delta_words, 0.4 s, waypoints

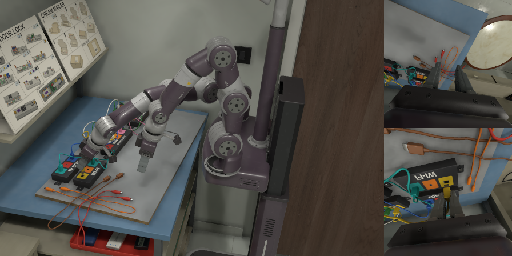R -369 975 1331, -48 87 14, -29 -1 -96, 15. L -121 871 1204, -24 97 2, -10 0 -100, 36. Base. Camera 1074, 3 51 86, 100 -6 0

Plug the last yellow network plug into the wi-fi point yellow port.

R right 2 down 16 near 1 cw 1 close 10 L right 0 B500500500
